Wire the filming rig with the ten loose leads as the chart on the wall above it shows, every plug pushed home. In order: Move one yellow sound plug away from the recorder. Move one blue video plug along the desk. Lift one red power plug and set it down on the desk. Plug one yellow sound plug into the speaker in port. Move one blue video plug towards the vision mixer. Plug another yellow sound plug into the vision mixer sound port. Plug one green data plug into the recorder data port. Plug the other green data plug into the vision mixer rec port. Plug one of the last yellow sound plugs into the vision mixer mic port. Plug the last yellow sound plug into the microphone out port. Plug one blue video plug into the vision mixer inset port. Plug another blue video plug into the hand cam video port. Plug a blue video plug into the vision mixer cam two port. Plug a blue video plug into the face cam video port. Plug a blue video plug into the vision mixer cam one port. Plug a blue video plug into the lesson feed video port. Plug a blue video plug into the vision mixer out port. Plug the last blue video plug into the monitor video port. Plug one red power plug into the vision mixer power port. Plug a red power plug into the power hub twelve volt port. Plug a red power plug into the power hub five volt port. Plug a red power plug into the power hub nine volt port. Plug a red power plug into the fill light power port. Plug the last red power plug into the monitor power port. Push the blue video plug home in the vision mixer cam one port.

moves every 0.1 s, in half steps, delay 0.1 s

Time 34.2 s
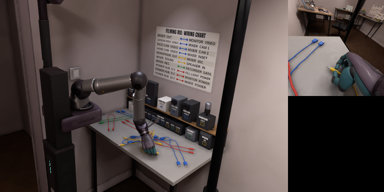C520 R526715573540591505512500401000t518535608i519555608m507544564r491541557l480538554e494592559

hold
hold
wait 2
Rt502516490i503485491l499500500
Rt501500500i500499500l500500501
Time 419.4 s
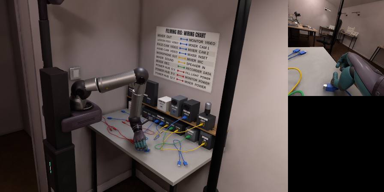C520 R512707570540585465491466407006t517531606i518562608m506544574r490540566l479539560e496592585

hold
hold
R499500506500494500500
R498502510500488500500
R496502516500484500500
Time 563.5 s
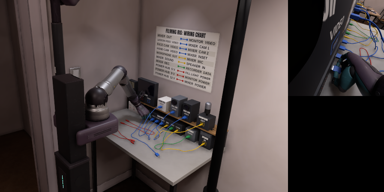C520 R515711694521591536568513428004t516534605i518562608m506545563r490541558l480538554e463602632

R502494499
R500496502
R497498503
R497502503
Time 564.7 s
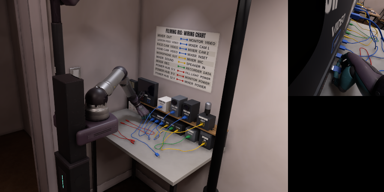C520 R515711695521591536567513427004t516534605i518562608m506545563r490541558l480538554e464603632

hold
hold
hold
R506494501502500499500
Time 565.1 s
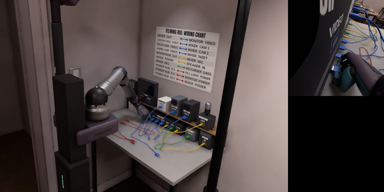C520 R515711695523590537566513426004t516534605i518563608m506545563r490541558l480538554e463603632

hold
hold
R500494498501500502500
R497496493501500504500
R502496492
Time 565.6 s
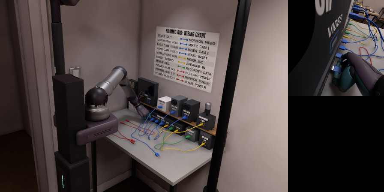C520 R515711695523590537566513426004t516534605i518563608m506545563r490541558l480538554e463603632

R504498491
R508498492
R510496492
R510500492
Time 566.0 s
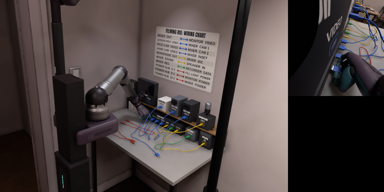C520 R515711694522590537566514426004t516534605i518562608m506545563r490541558l480538554e463602632

R508504494
R505508495
R502510499
R500508500l499500500
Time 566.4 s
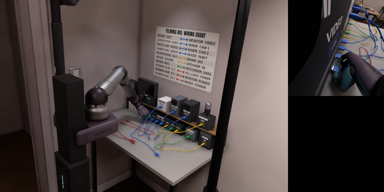C520 R515711694522590537566514426004t517534605i518562607m506545563r490541558l480538554e464602632

R498508501
R497504505
R495502505l501500500
R494500507
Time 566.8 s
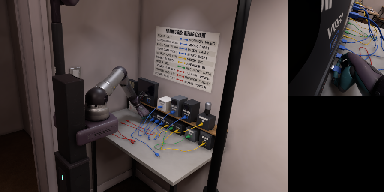C520 R515712694523590537566514426004t517534605i518562607m506545563r490541557l478538554e463603632

R494496507
R497492505
R497488505
R499488504
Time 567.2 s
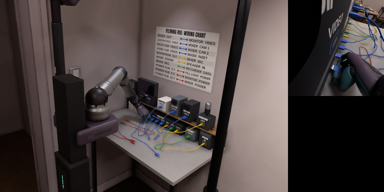C520 R515711695522590537566514426004t518534605i518562607m506545563r490541557l479538554e463603632

R501486502
R504488499
R507488497
R507490496
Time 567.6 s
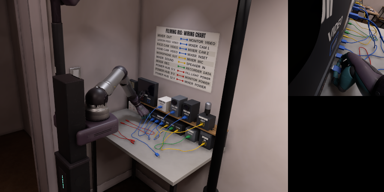C520 R515711694522590537566514426004t518534605i518562607m506545563r490541557l479538554e463602632

R507494496
R504496499
R501500502
R501498504502502499500
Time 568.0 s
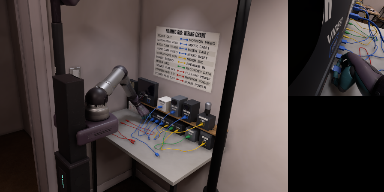C520 R515711694521590537566515426004t518534605i518562607m506545563r490541557l479538554e463602632

R503498507505504497500
hold
R503496505503502497500
hold
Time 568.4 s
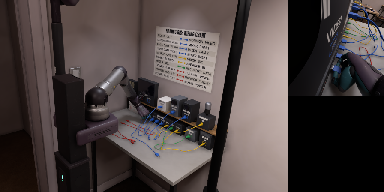C520 R515711695523590538565515425004t517534605i518563607m506545563r490541557l479538554e463603632

hold
hold
R503494505504504499500
R506492508505506497500
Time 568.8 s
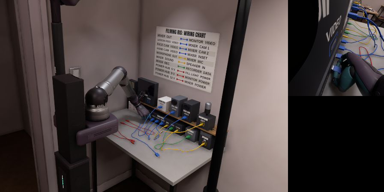C520 R516711695524590538564514425004t517534605i518563607m506545563r490541557l479538554e463603632

R510490511507510496500
R513488515505510495500
R514488518505508495500
R514486518503506497500
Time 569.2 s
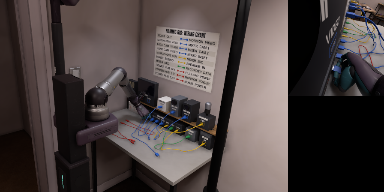C520 R516711695528588538560515422004t516534605i518563607m506545563r490541557l479538554e462605633

R514484518
hold
hold
hold
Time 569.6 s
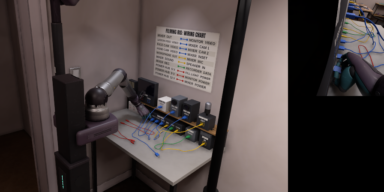C520 R517711696529588537559514420004t515535605i518563608m506545563r490541557l479538554e462607633

hold
R503490505
R499496498502500500500
R495498495i504480489
R494500492500500500500
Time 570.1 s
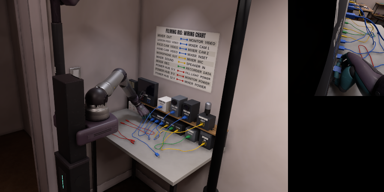C520 R517711696529588538559515420004t515535605i518563608m506545563r490541557l479538554e462607633

hold
hold
hold
Rt503519488i502484492
Rt501507497i501494498
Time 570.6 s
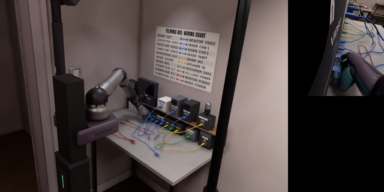C520 R517711696529588537559514420004t517535605i518563608m506545563r490541557l479538554e462606633

Rt500499500i501501500
Rt500497500i500503500
Rt500496501i500503500
hold
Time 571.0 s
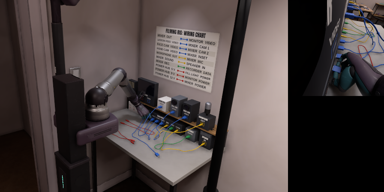C520 R517711695529588537559514420008t517532606i518565608m506545563r490541557l479538554e462606633

Rt500499500
Rt500500499
Ri500501500
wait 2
R499494494i499502500
R494490490
R484478480
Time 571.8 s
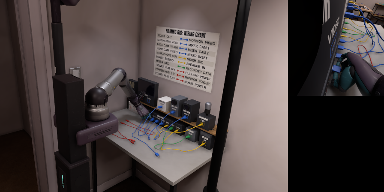C520 R516711695529588537559514420010t516530605i518566608m506545563r490541557l479538554e462606633

R472466469
R451458445500504500500t500499500i500499500m500499503r500500502l500500501
R430456420500508500500t500499501i500498500m500500506r500499504l500500503e439408490
R411464389498514501500t501499501m500500506e387412492
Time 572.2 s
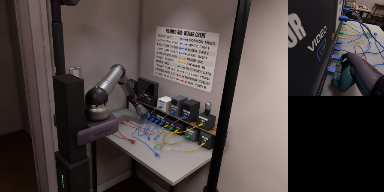C520 R513707691529588537558514420011t516530605i517568608m506544564r490541558l479538554e459598632

R402472364498520501500t501499501m500500506l501500502e345424488
R404480348498526500500m500499505r500500502l501500502e327446484
R416484343498534500500m500499504r500500502e339464479
R445490339496546499500m500500503r500500502e377480479
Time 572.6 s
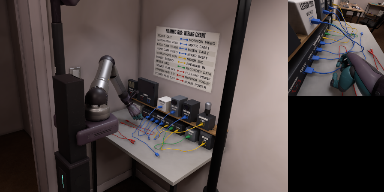C520 R498703673532589534552514415011t517529606i517566608m506544571r490540561l479538557e439585631

R478492339494560499500r500500502l500501501e423498488
R521496339494576501500r500500502e481510502
R556498341491588502500r500500502e528520513
R583500341491596504500r500500502e556540523
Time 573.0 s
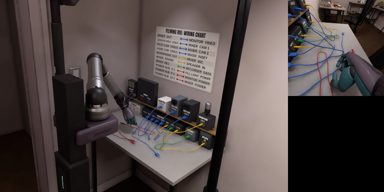C520 R493702648540589522526512404011t517528606i517566608m506543574r490540564l478539559e424583628

R595500341490602506500e569560531
R599500342492604506500e579580533
R601500343492604506500e594590530
R599502342494602507500e631582518
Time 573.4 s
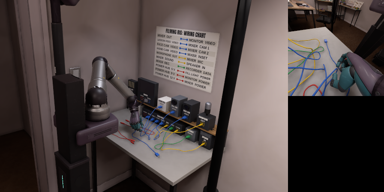C520 R506702622543590495474507404011t517528606i517566608m506544574r490540566l478539559e433590632

R597504342496598507500e664566501
R585510347498592508500e679546482
R569516354498582508500
R546518381499564506500
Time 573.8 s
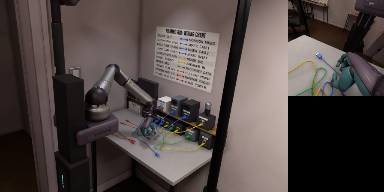C520 R521702598531591472428503431011t517528606i517566608m506544574r490540566l478539559e455601634

R529514412499546504500
R515510446500526502500
hold
hold
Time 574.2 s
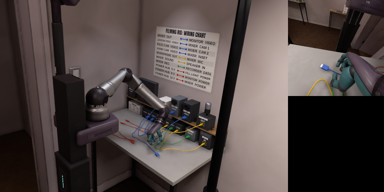C520 R527705582518591464411500455011t517528606i517566608m506544574r490540566l478539559e473605629

hold
hold
R500504492t499495500i499504500
R500510484
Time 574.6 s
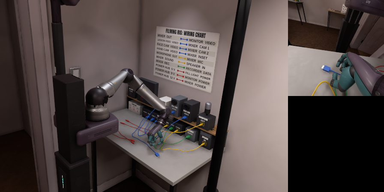C520 R527705580518591464410500457012t517528606i517566608m506544574r490540566l478539559e475605628

R501524469
R503534460t500499500
R504542456
R503544460
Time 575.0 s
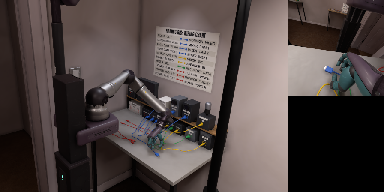C520 R527709576518591463410500457018t517524606i517570608m506544574r490540566l478539559e476607628

R503540472
R500534484
R500526492
R499518496
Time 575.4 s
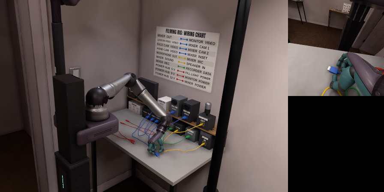C520 R528715572518591464410500457018t517524606i517570608m506544574r490540566l478539559e479612627

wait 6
R500502500
Ri500500499
hold
hold
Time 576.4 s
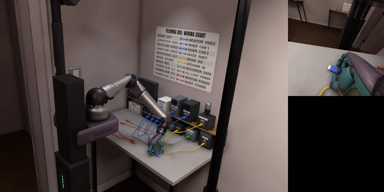C520 R528717572518591464410500457018t517524606i517570607m506544574r490540566l478539559e480613627

Rt500505500i500496500
hold
Ri500496500
Rt500503500i501495500
hold
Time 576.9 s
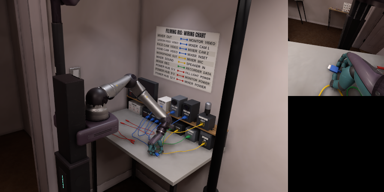C520 R528717572518591464410500456013t518527606i517566607m506544574r490540566l478539559e480613627

Rt500502500i501495501
Rt499503500i500495501
Ri500495500
Rt500505498i501495497
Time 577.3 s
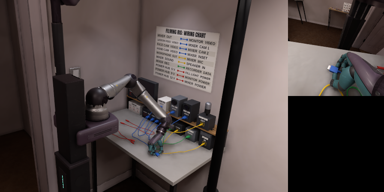C520 R528717572518591464410500457009t518529607i518561609m506544574r490540566l478539559e480613627

Rt501517491i503484490m500500497r500500498l500501498
Rt503527484i505476482r500500497l501500497
Rt503527484i505475482m500500497l501501497
R499502498t503524486i503477484m500500497r500500497l501501498
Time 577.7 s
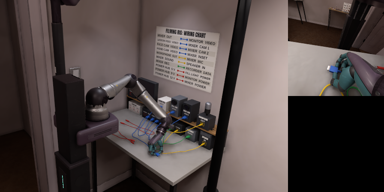C520 R528717572518591464410500457007t518531606i520561608m506544572r490540564l479539557e480613627

Rt503527483i505474481m500500497r500500497l501501498
Rt504530480i507472478m500500497l500500498
R500502498m500500497r500500497l500500498
Rm500500497l500500498
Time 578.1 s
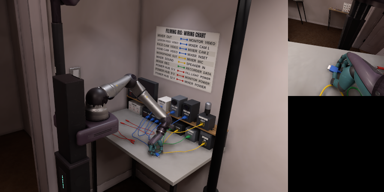C520 R528717572518591463410500456006t518531607i518561609m506544568r490540561l479540554e480613627

Rm500500497r500501497l500501498
hold
Rt503529479i507471478m500501497r500501498l500501498
hold
hold
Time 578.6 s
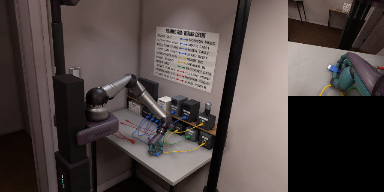C520 R528717572518591463410500456006t519531607i518561609m506544564r490541557l478541552e480613626

Rr500501499l502497503
hold
hold
hold
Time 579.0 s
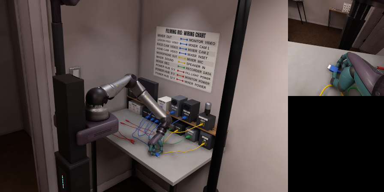C520 R528717572518591463410500456007t519532607i518562609m506545563r490542556l480538554e480613626

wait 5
R499494498
R498482500
R497452503500500502500
R498418510497496503500
